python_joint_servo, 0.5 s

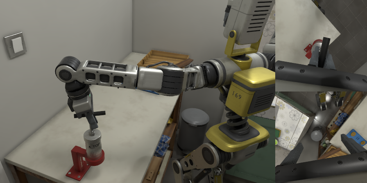R joints 165 39 -116 97 -32 110 -126, 284 -191 1271, 0 0 -100, 0 100 0, 110. L joints 58 133 -70 64 -65 110 -166, -6 666 1072, -6 -25 -97, -98 22 0, 14. Torso joints 380. Base. Camera -579 773 1533, 78 -36 -51, -41 -91 2
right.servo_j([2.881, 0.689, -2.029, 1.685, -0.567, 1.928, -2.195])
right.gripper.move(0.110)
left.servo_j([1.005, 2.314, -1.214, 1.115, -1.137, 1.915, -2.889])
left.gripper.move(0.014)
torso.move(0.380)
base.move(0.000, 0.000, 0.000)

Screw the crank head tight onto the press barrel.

right.servo_j([2.880, 0.687, -2.029, 1.684, -0.566, 1.927, -2.195])
left.servo_j([1.062, 2.407, -1.188, 1.356, -1.213, 1.682, -2.755])
left.gripper.move(0.093)
